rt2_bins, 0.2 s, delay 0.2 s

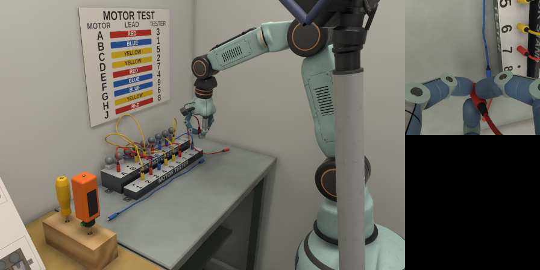R 455 -56 164, 11 -8 -99, 75 -64 14, 7, tips 0 -8 142, 12 5 133, -12 6 133. Base. Camera -106 853 587, 48 -79 -37, -85 -53 3

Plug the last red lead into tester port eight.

0 141 109 128 125 124 156 255 128 128 128 128 128 128 128 128 128 128 128 128
